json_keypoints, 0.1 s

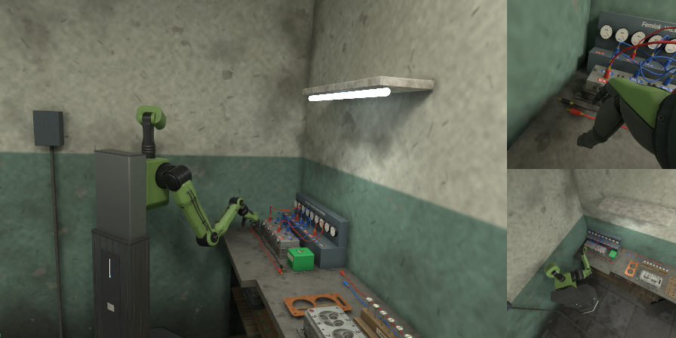R 604 -254 853, 32 27 -91, 71 -71 4, 49, tips 15 3 125, 15 91 126, 6 43 74, -10 40 66. Base. Camera -1030 -1221 1513, 85 50 -16, 51 -86 5
{"arm": {"points": [565.7, -286.2, 962.3, 579.1, -229.5, 851.8, 628.0, -278.7, 854.3], "thumb": [14.9, 2.7, 124.6], "index": [14.8, 91.0, 125.7], "middle": [6.4, 43.2, 73.8], "ring": [-9.9, 40.3, 65.7]}, "base": [0.0, 0.0, 0.000]}

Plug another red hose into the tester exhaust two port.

{"arm": {"points": [579.7, -275.6, 951.7, 591.3, -216.6, 842.2, 641.6, -264.6, 843.7], "thumb": [14.6, 2.5, 124.6], "index": [15.1, 91.8, 125.8], "middle": [6.5, 43.2, 73.9]}}
